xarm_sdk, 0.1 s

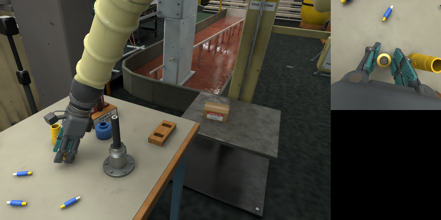R 918 -123 28, 15 41 -90, 95 -32 1, 37. Camera 346 19 513, 60 -60 -53, -69 -72 4
arm.set_servo_cartesian([917.6, -122.9, 27.6, 179.3, -25.8, 71.5])
arm.set_gripper_position(284)

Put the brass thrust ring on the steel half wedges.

arm.set_servo_cartesian([917.3, -122.9, 31.7, 179.3, -25.8, 71.5])
arm.set_gripper_position(211)
